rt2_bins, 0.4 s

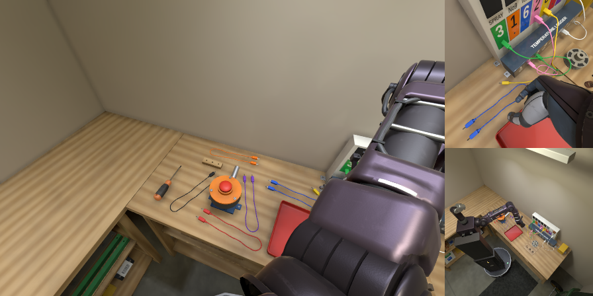R 183 -551 150, 67 19 -72, -48 -64 -61, 13, tips 13 21 105, 13 57 106, 5 37 62, -8 34 55, -18 33 50. Base. Head -37 46. Camera 129 -38 727, 55 -42 -72, -60 -80 1

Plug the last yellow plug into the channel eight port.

0 124 124 123 129 174 197 214 128 128 128 128 128 128 128 128 128 128 128 128 128 128 128 128 128 128 128 128
